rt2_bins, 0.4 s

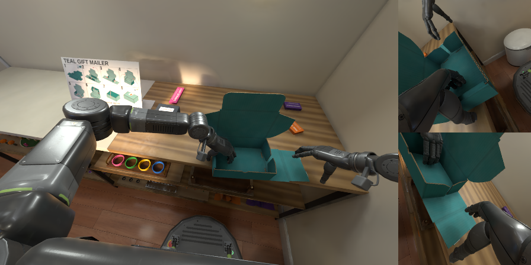R 368 -386 863, 2 2 -100, 83 55 2, 96, tips 15 -12 123, 21 106 124, 4 106 125, -13 107 122, -28 104 102. L 389 -46 820, 0 7 -100, -5 100 7, 74, tips 15 -2 124, 21 -91 125, 5 -91 125, -12 -91 122, -28 -93 108. Base. Head 6 48. Camera 92 7 1365, 63 7 -77, 10 -99 -1

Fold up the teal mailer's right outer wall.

0 125 125 129 128 126 139 0 128 128 128 128 128 128 128 128 128 128 128 128 128 128 128 128 128 128 128 128 128 60 128 127 129 128 128 128 127 128 128 128 128 128 128 128 128 128 128 128 128 128
